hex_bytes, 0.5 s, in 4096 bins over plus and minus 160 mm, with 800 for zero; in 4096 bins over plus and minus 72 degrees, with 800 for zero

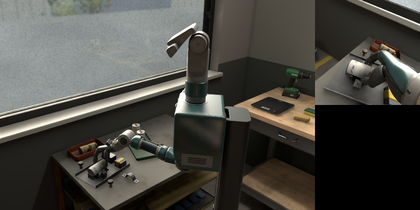R -291 923 1356, -30 93 -21, -77 -11 63, 40, tips 16 18 124, 24 71 126, 6 74 125, -10 43 56, -22 42 51. Base. Camera 1800, 0 39 92, 100 -1 0

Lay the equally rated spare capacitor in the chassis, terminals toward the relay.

7D87F5878800800800BDC800800800800800800800800800800800800800800800800800800
